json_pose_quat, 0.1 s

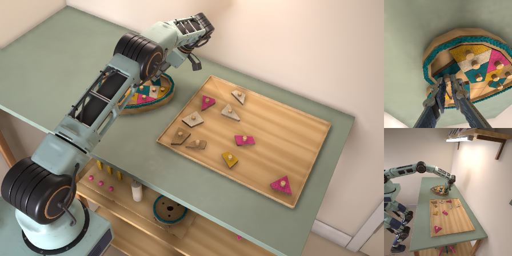R 676 156 57, -11 53 -84, -98 -21 0, 12. Base. Camera -189 -450 974, 58 30 -75, 50 -87 4
{"arm": {"position": [0.676, 0.156, 0.057], "rotation": [0.180, -0.746, 0.602, 0.221], "gripper": 0.012}, "base": [0.000, 0.000, 0.000]}

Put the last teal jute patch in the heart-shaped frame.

{"arm": {"position": [0.676, 0.156, 0.056], "rotation": [0.176, -0.746, 0.603, 0.220], "gripper": 0.023}}
